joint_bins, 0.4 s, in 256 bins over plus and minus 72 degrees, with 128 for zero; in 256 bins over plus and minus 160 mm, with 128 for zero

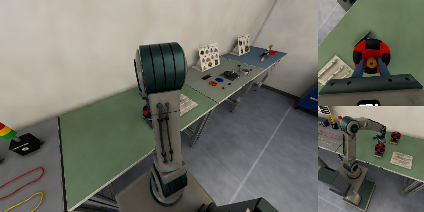R joints 13 11 -14 114 3 55 -172, 437 -178 143, 0 -1 -100, 59 81 0, 39. Torso joints 468. Base. Camera -10 100 634, 58 -44 -69, -60 -80 0

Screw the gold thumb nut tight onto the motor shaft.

184 129 191 128 114 128 128 91 128 128 128 128
